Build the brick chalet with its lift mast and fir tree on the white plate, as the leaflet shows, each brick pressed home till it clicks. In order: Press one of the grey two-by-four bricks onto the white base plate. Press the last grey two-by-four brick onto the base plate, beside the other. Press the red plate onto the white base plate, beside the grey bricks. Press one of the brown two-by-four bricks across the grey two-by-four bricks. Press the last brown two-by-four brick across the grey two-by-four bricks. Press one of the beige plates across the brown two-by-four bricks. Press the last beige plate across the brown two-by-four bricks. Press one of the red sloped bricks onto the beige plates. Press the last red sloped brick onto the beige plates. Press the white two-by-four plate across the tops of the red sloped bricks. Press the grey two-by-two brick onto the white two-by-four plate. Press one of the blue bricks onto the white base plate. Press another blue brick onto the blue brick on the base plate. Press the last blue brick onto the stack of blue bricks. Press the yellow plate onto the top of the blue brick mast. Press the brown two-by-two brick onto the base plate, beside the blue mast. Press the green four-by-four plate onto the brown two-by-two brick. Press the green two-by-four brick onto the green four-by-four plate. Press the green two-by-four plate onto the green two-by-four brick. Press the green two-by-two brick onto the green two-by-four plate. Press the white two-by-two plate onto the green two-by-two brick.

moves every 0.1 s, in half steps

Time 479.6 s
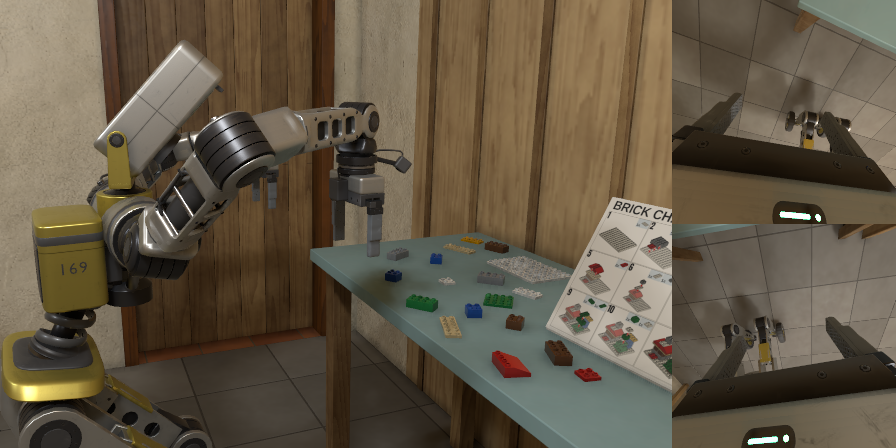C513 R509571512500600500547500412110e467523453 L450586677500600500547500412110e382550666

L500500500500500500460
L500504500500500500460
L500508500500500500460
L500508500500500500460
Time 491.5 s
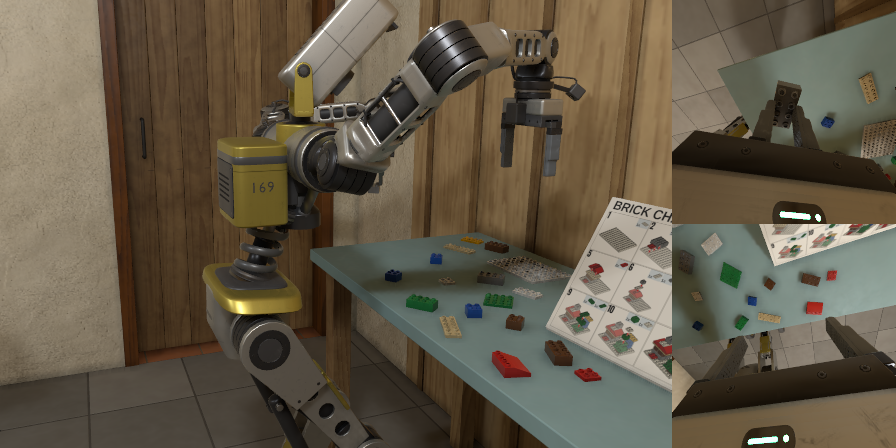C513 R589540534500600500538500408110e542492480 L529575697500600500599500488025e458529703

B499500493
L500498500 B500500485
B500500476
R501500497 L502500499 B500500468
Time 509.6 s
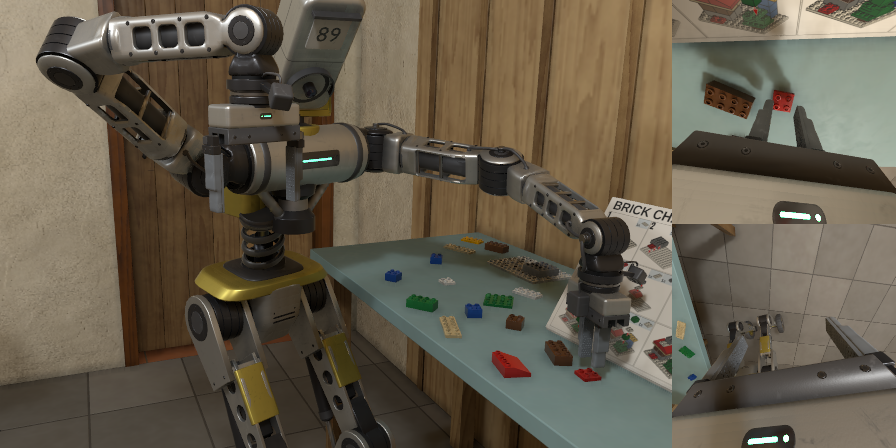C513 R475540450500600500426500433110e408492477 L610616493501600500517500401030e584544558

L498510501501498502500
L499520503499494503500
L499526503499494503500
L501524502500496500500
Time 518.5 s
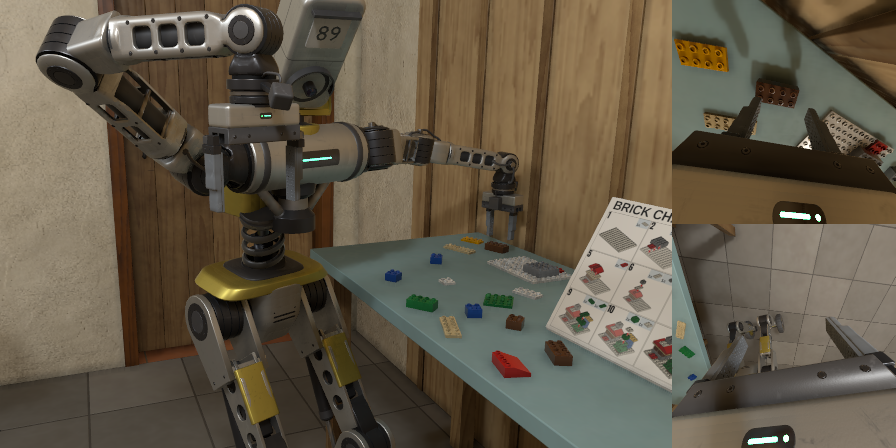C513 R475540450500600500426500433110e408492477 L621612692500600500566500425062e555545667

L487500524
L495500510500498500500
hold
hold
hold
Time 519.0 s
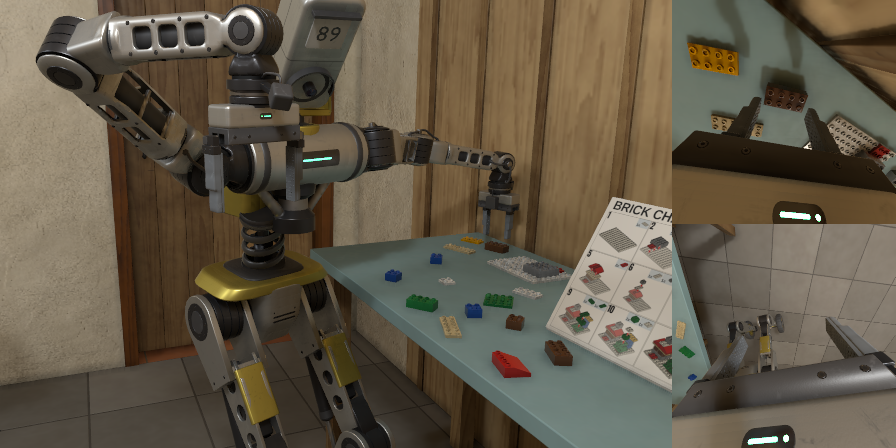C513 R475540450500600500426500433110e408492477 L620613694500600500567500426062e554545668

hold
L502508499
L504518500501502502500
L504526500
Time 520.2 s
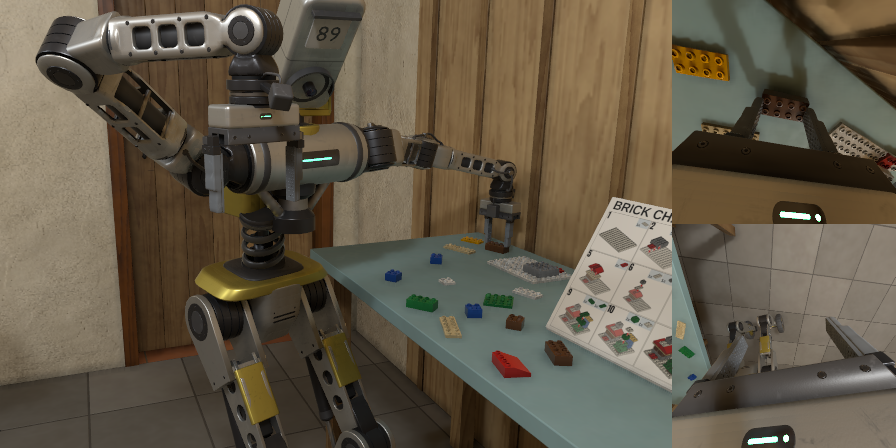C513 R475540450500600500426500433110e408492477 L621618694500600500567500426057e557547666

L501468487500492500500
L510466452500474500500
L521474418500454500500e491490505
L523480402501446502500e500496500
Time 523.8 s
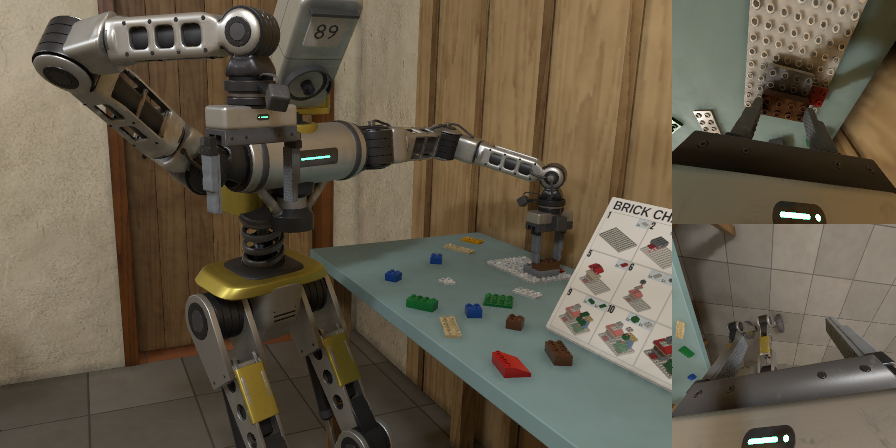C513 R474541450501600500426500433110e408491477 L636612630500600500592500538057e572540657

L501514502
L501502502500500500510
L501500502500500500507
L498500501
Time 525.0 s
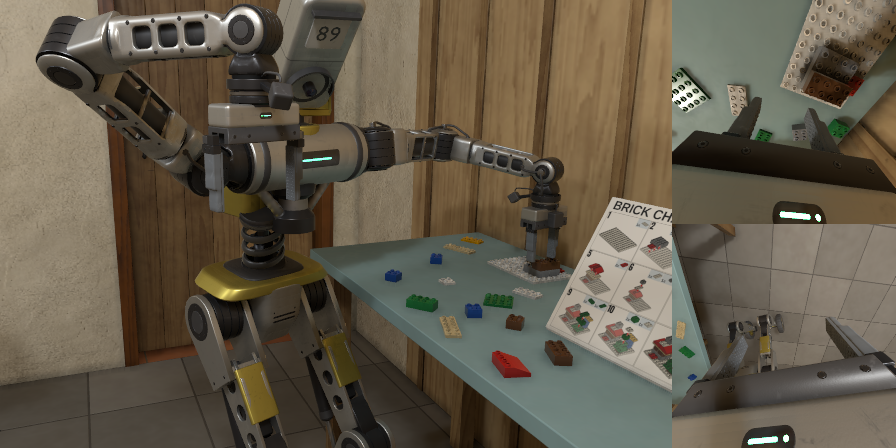C513 R475540450500600500426500433110e408492477 L626607613501600500585499553061e570541658

L445506409501472502500e519498482
L445506409499472503500
L447504409498474501500
L447506409498474501500
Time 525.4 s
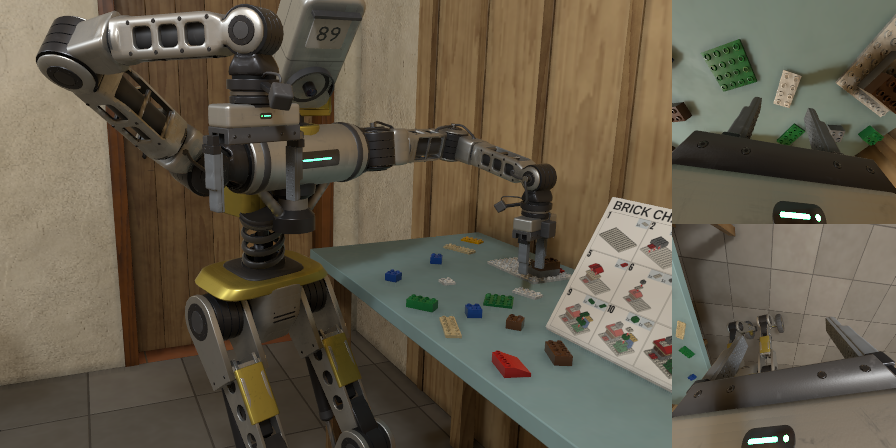C513 R475540450500600500426500433110e408492477 L614608593501600500572499569061e575540654

L448506406498472501500
L450506405500472500500
L455506406500474500500
L458506405498474501500
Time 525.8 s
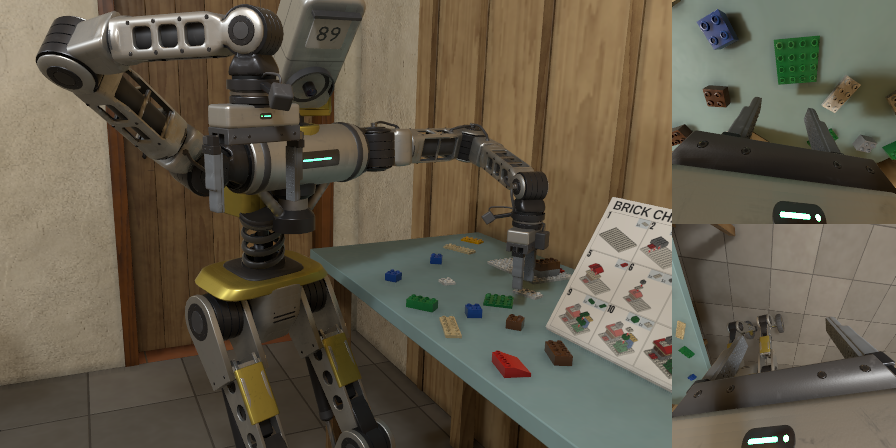C513 R475540450500600500426500433110e408492477 L603609572501600500557499582061e584539642

L463506401498472501500
Re500500500 L469506399500472500500e544490407
L477506398500472500500
L485504397498472501500
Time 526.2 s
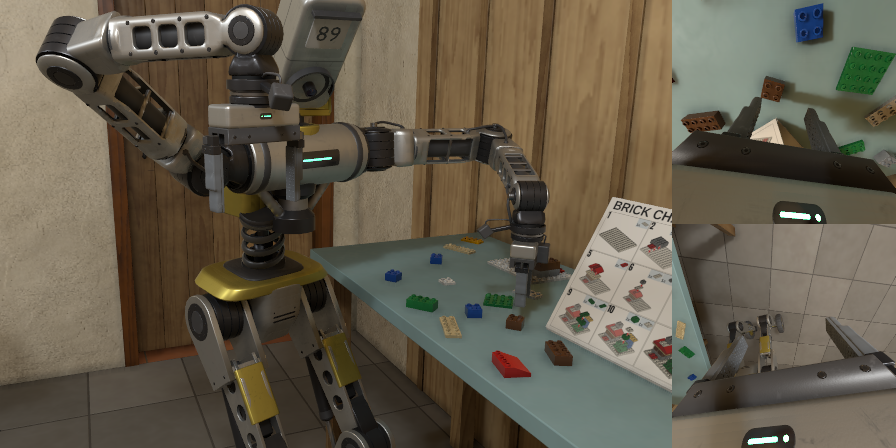C513 R475540450500600500426500433110e408492477 L597611549501600500538500592061e594537622

L492506396498474501500
L502506395500474500500
L512504395500474500500
L521504401498474501500
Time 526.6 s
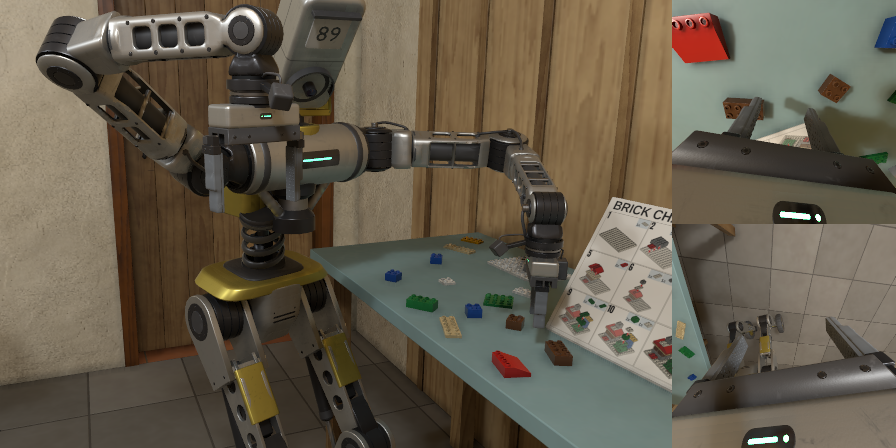C513 R475540450500600500426500433110e408492477 L598612526500600500519500598061e597539598

L524504416498478501500e492504420
L524504433499482498500e489500429
L519502454499488498500
L512502474500494500500
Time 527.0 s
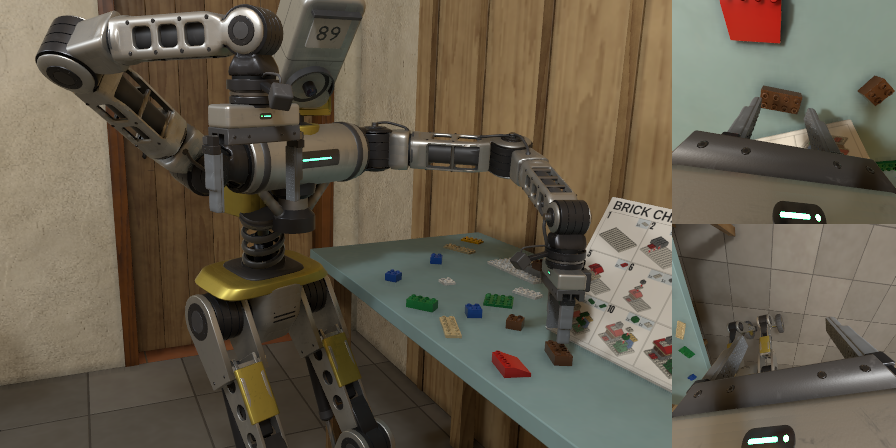C513 R475540450500600500426500433110e408492477 L603613513500600500507500600061e595539583

L507500489
L503500497
hold
hold
L501500502
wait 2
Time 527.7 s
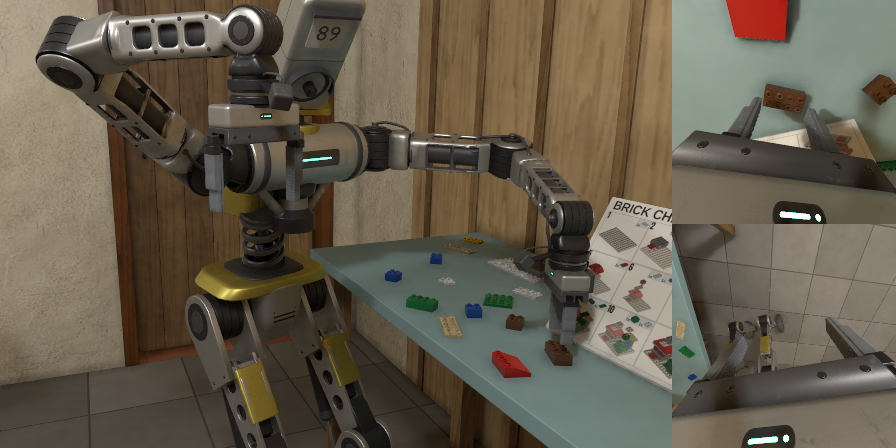C513 R475540450500600500426500433110e408492477 L603613512500600500507500600061e594540581

hold
L500508500500498500500
L500518500498496501500
L500526500
L501526502500498500500
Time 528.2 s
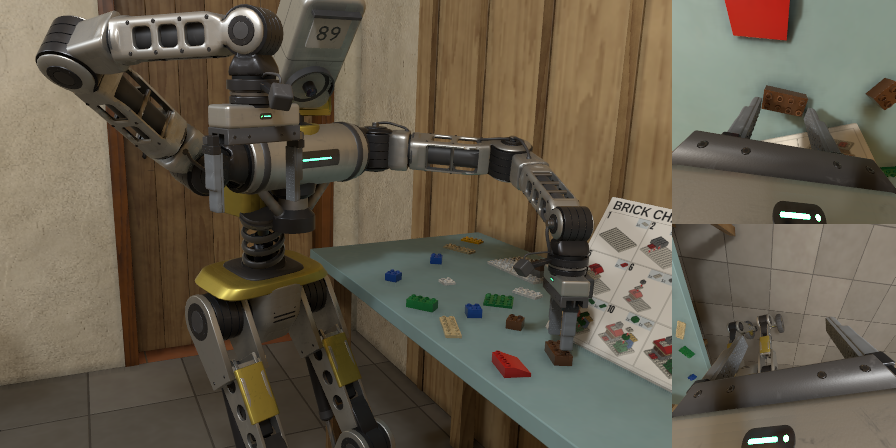C513 R475540450500600500426500433110e408492477 L603616512500600499505501600061e594541581

L498520501
L500512500500500500460
L500506500500500500460
L500504500500500500460
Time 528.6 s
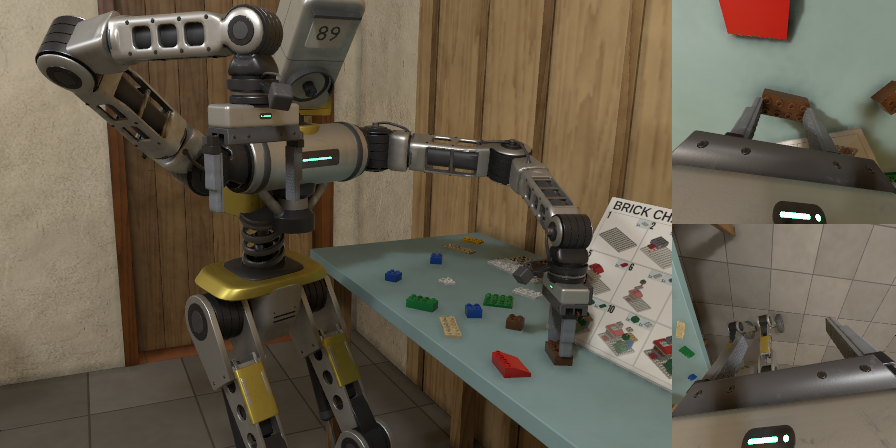C513 R475540450500600500426500433110e408492477 L603619512500600500504500600057e594543581

L500504500500500500490
L498500501500500500490
L499484503500498500490
L502464510497494499500
L510446539498482501500
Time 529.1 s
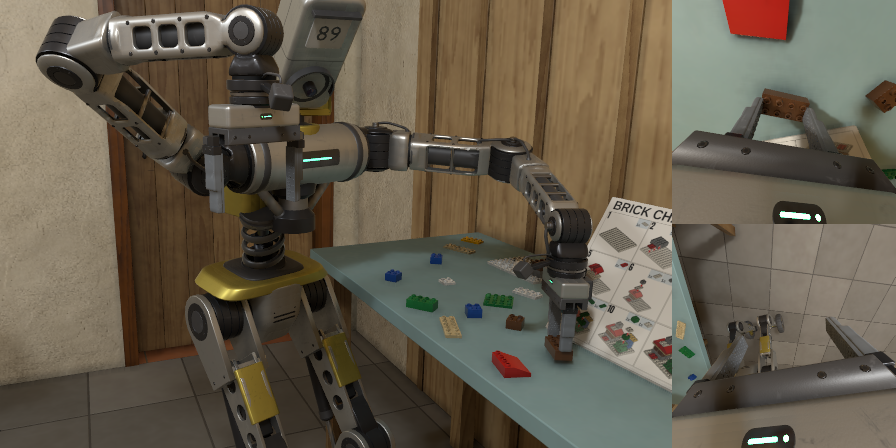C513 R475540450500600500426500433110e408492477 L603615513501600499502501600057e595541583

L517438568500470500500
L520436582500464500500
L519436585501460502500
L519436585501460502500
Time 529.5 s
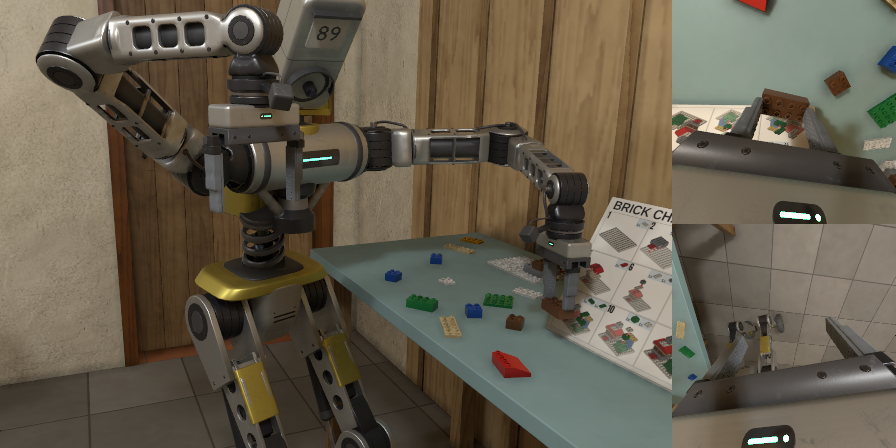C513 R475540450500600500426500433110e408492477 L607601530500600499476501597057e597534601

L519438587503460501500
L520440589503460501500
L520444589500460500500
L521460592500458500500
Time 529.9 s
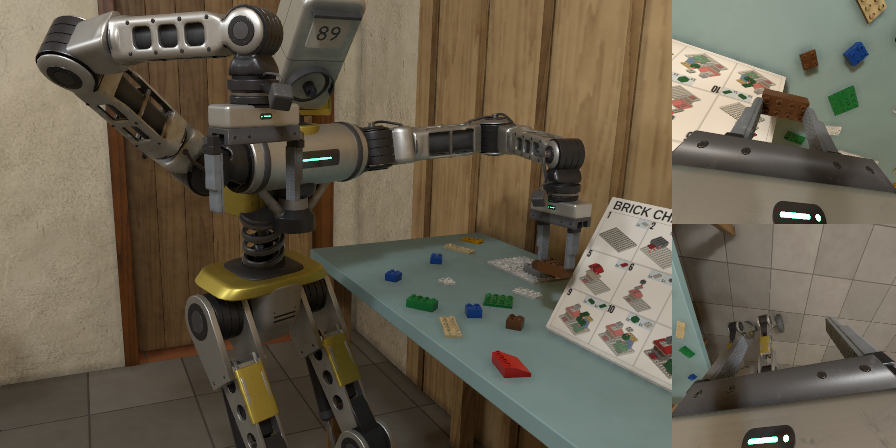C513 R475540450500600500426500433110e408492477 L612588549501600499447501585057e594532620

L523480598501454502500
L525502602501454502500
L525514602502454499500
L526520604502452499500
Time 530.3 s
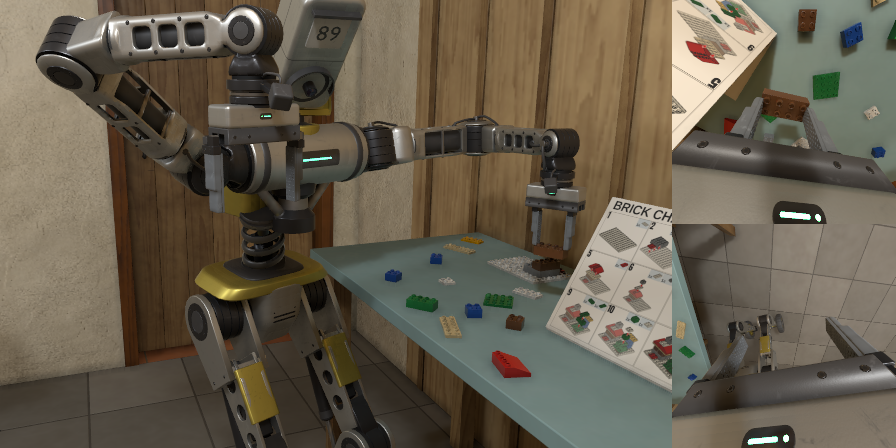C513 R475540450500600500426500433110e408492477 L617587572501600499421501561057e587535638

L524520604500452500500
L524520604501452502500
L525520602501452502500
L525520602500454500500e455522545
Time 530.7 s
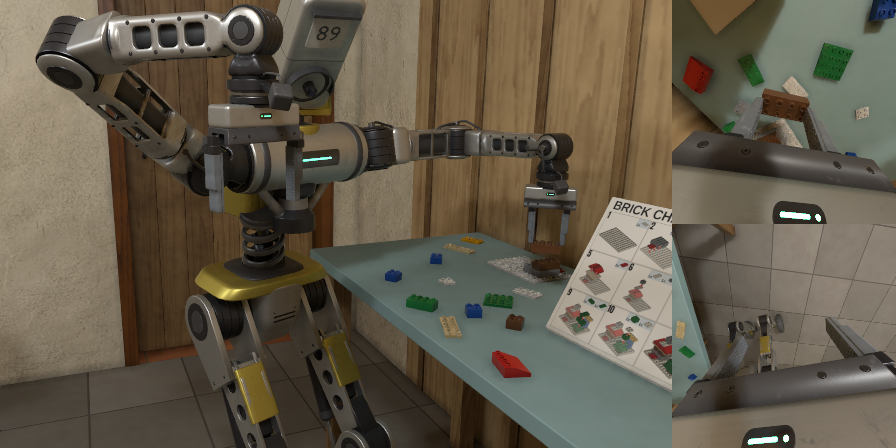C513 R475540450500600500426500433110e408492477 L622591595500600499404500528057e577539651

L525520602502454499500e457524539
L523520602502452499500
L523520602500452500500
L526520604500454500500
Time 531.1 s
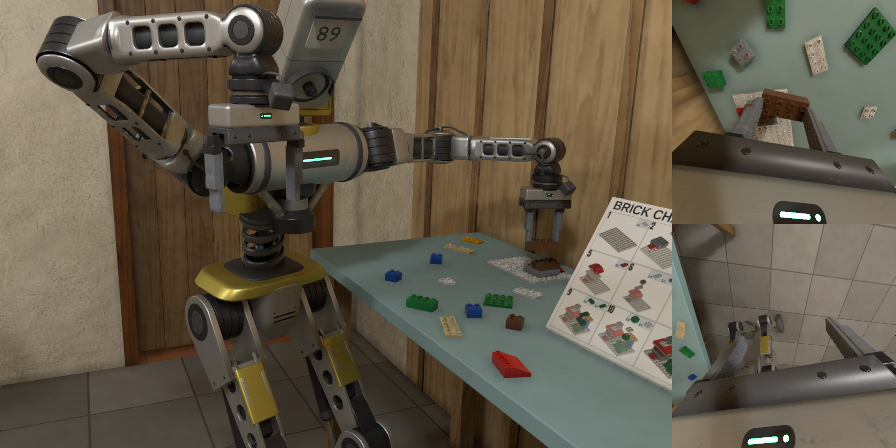C513 R475540450500600500426500433110e408492477 L627596618500600499400500492057e568543659

L523518598500456500500
L520522582502462499500
L514526561502470499500e489508506
L508526533500484500500
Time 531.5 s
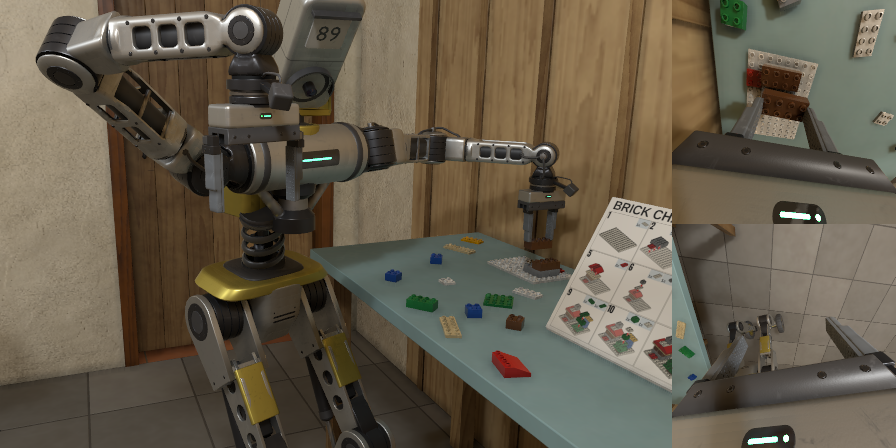C513 R475540450500600500426500433110e408492477 L632601636500600500407500463057e564544662

L504524511
L500518500
L499510498
hold
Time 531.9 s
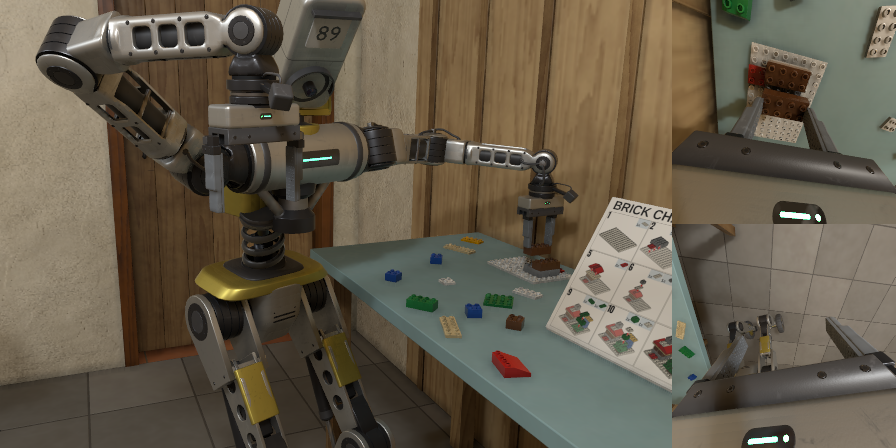C513 R475540450500600500426500433110e408492477 L632605638500600499408500461057e564544662

hold
hold
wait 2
L504508500502500499500
L507516502
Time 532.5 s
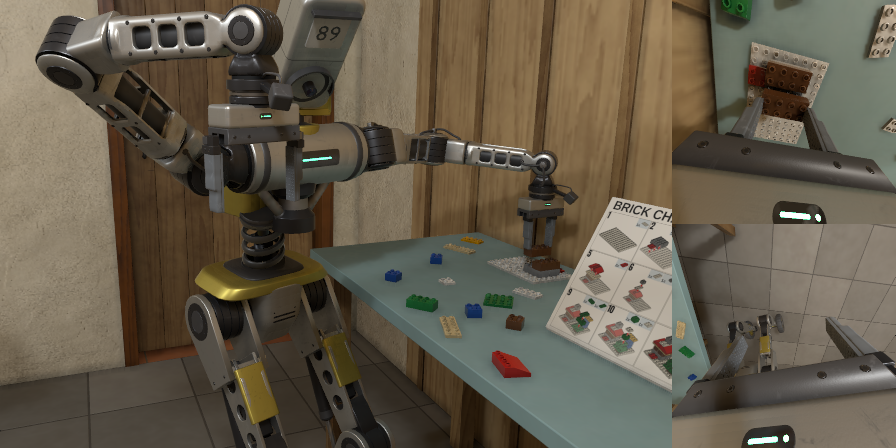C513 R475540450500600500426500433110e408492477 L633606638500600500408500461057e564544662

L504520500
L500522500
L499518498
L501512497
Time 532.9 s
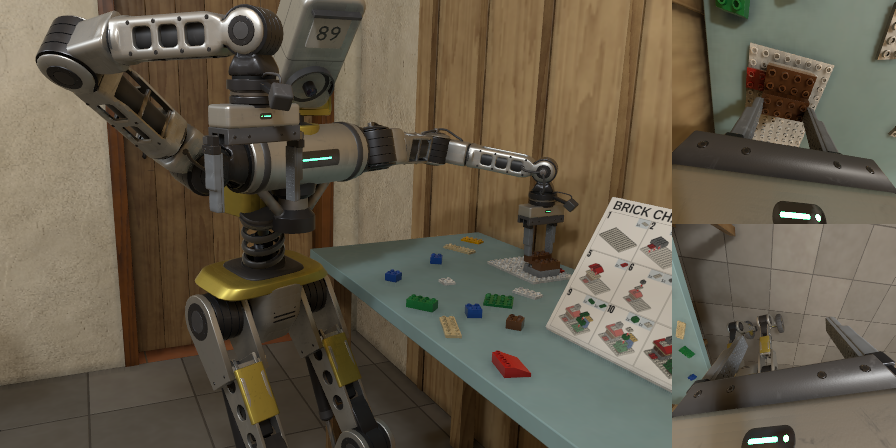C513 R475540450500600500426500433110e408492477 L633610637501600500408501461057e565544661

L501510497
L500512500
L500518500
L500526500
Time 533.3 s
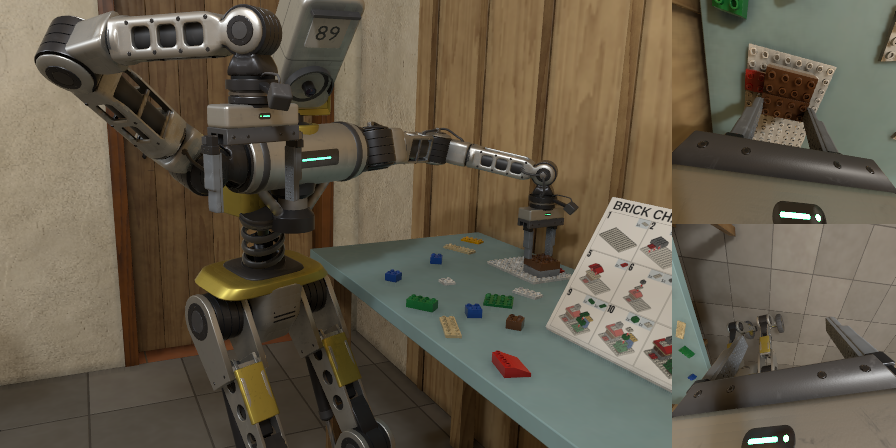C513 R474540450500600500426500433110e408492477 L633612637501600500408501461057e566544661

L501532502
L501530502
hold
hold
hold
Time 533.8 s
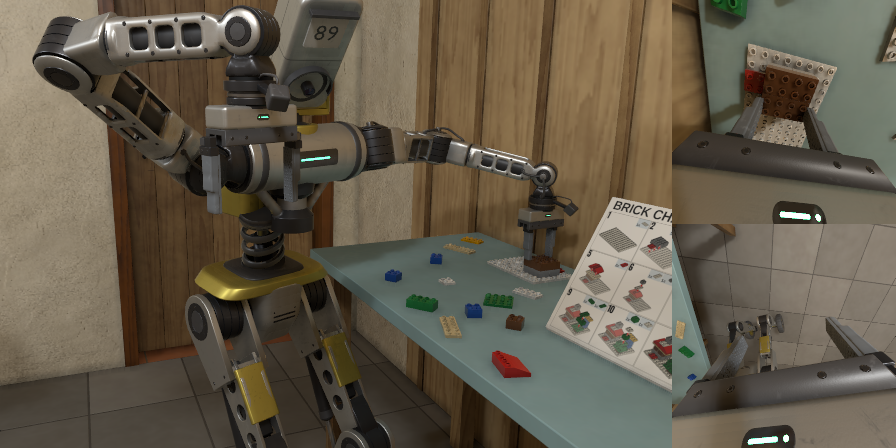C513 R474541450500600500426500433110e408492477 L633612637500600500408500461057e567543660

L501516502
L501502502501500502510e498510501
L500500500501500502507e498508501
hold
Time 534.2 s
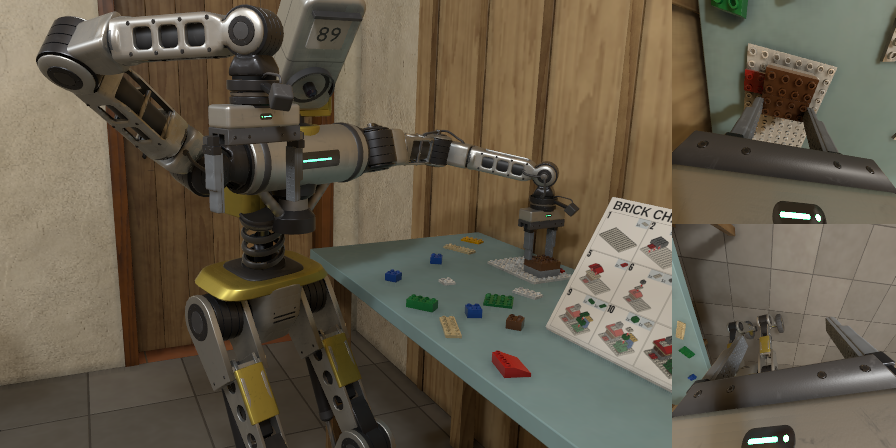C513 R475540450500600500426500433110e408492477 L633612637500600500408500461057e566545661

L498500501500500500500
hold
L500500500
L500496500
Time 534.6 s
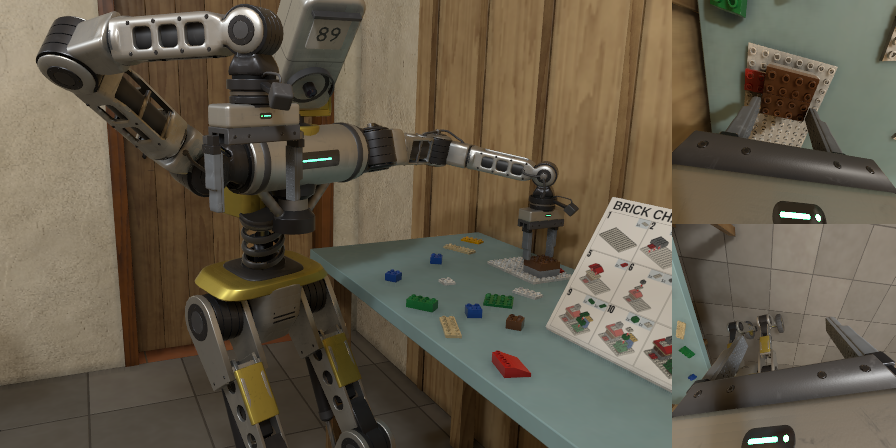C513 R475540450500600500426500433110e408492477 L633612637500600500408500461064e566544661

L499482496500502500500
L491470486500508500500
L468474459500524500500
L445488433500542500530
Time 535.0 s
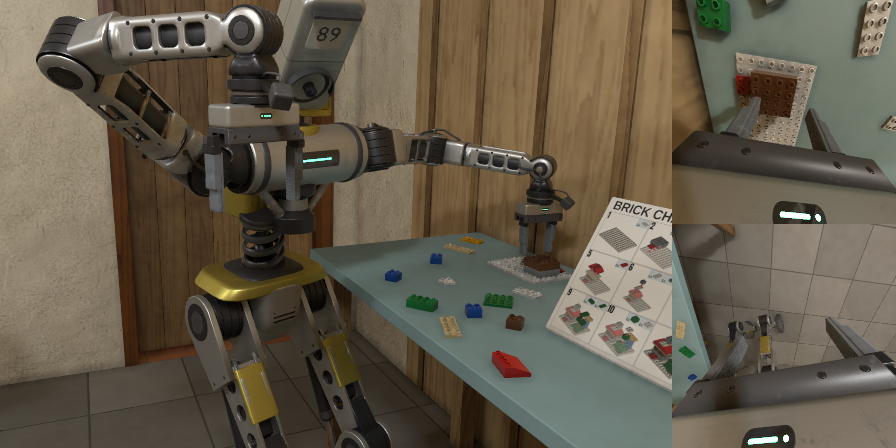C513 R475540450500600500426500433110e408492477 L628607631500600500403500474064e564544662

L436498419500552500500e485502510
L435502415500552500500e491504505
L435504415501552502500e502500499
L435506415501552502500e511496494
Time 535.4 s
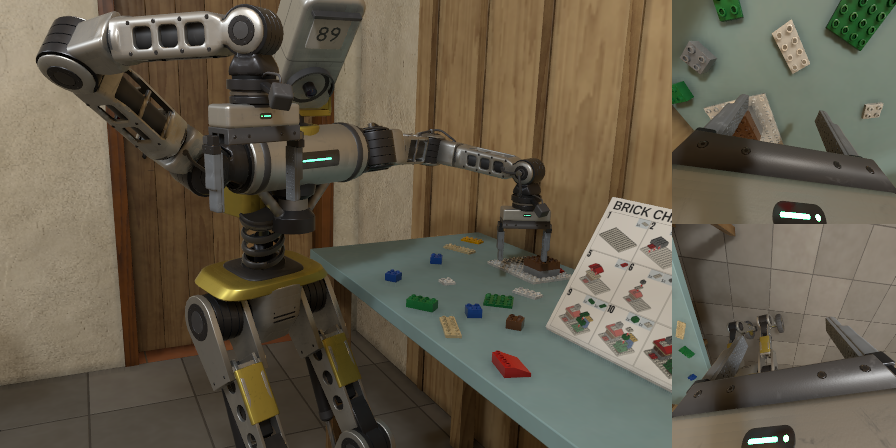C513 R475540450500600500426500433110e408492477 L614608612501600501401500514094e562544663

L435508415499554503500e517496489
L435510417498552501500
L435510417498552501500
L433510416501552502500
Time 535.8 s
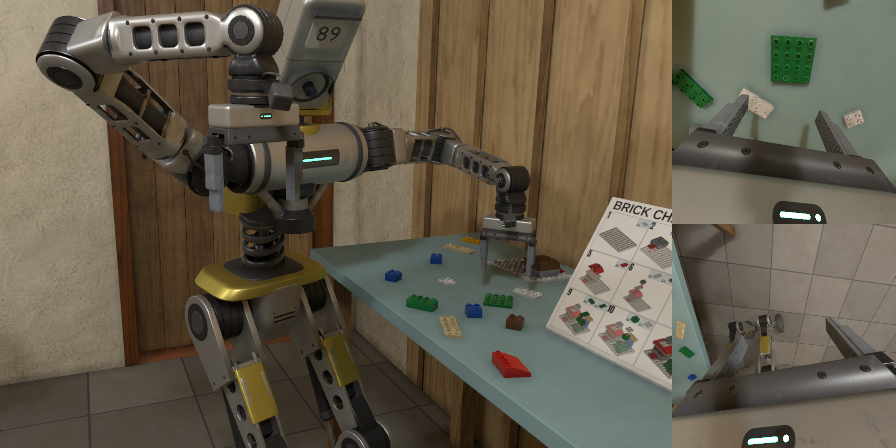C513 R475540450500600500426500433110e408492477 L599609594500600500415500552094e568543659

L435510415501552502500
L435510417498552501500
L435508417498552501500
L435508417500552500500
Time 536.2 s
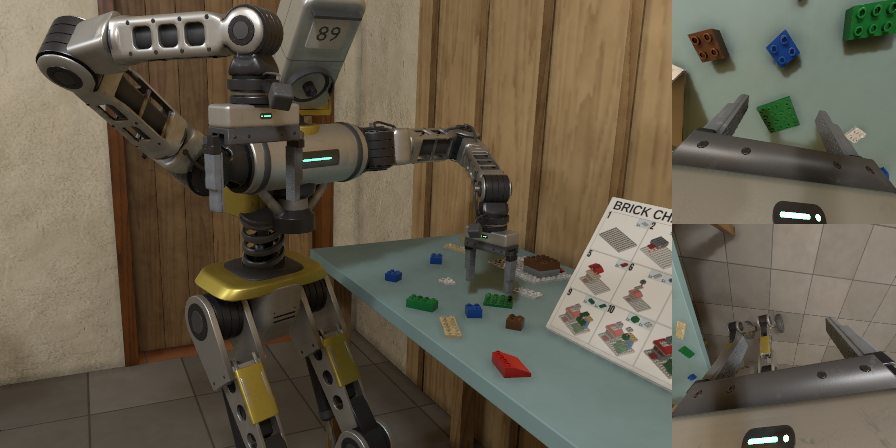C513 R475540450500600500426500433110e408492477 L584612575500600501442500582094e581539647

L435510415500552500500
Re502500499 L435510415499552503500e557484394
L435510417499552503500e548482382
L439510420500550500500
